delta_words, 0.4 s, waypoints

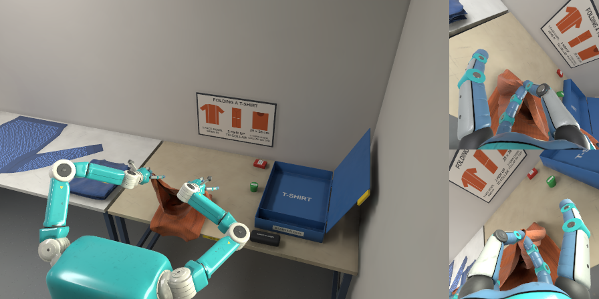R -116 1192 1378, 28 50 82, -15 87 -48, 0, tips 0 -8 121, 75 0 122, 0 2 118, -75 0 122. L -395 1193 1469, 27 51 82, 16 -86 48, 0, tips 0 7 125, 75 0 122, 0 -3 121, -75 0 122. Base. Camera 1456, 0 58 82, 100 1 0

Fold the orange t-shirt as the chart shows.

R left 8 down 38 near 26 tipaway 2 tipright 1t500510493i500500500m500490494r500500500 L left 7 down 38 near 25 tipaway 2 tipright 1t500468473i500500500m500532468r499500500 B500500500
